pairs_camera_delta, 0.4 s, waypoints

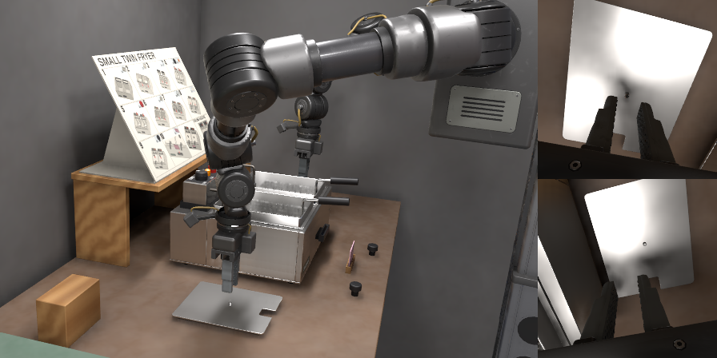R 100 -6 1653, -10 95 30, 27 -26 93, 23. L -79 211 1144, -6 96 29, 26 -26 93, 23. Base. Camera 1378, 6 -96 -29

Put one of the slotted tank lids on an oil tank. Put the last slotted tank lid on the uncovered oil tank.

R: position x=-14 y=+58 z=+57 rotation rx=-0.6 ry=+0.7 rz=-2.0 | L: position x=+0 y=+1 z=+0 rotation rx=+0.0 ry=+0.0 rz=+0.0 | base forward=+0 left=+0 turn_left=+0.0
